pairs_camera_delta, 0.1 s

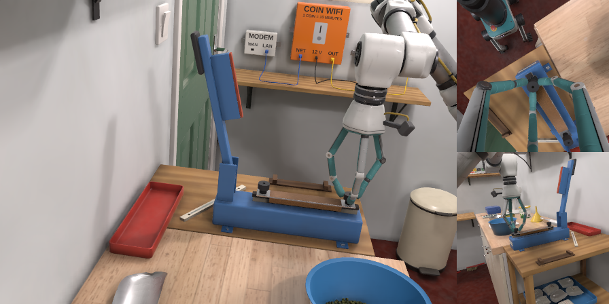R 253 89 1001, -8 92 39, -92 8 -38, 23, tips 0 -18 199, 16 9 200, -15 9 200. Camera 545, 8 -92 -39

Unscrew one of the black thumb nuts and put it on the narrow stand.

position x=+0 y=+3 z=+1 rotation rx=+0.2 ry=-2.7 rz=-1.2 grip=-5 thumb thumb_x=+0 thumb_y=+4 thumb_z=+0 index index_x=+1 index_y=+0 index_z=+0 middle middle_x=+3 middle_y=-2 middle_z=+0
